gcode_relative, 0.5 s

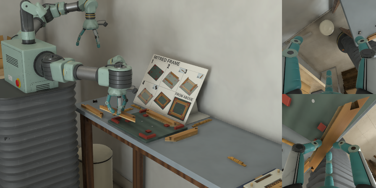R 321 -320 72, 0 1 -100, -99 -15 0, 31, tips 0 -30 147, 17 11 145, -18 10 145. L 521 242 292, 0 0 -100, 0 -100 0, 142, tips 0 82 147, 71 -41 147, -71 -41 147. Base. Camera -767 -1906 816, 58 75 -32, 79 -61 1

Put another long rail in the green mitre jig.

T1 G91 G1 X6.7 Y-71.7 Z-18.1 A-0.1 B-0.1 C-4.3 S15.9
T2 G91 G1 X0.1 Y-0.3 Z0.0
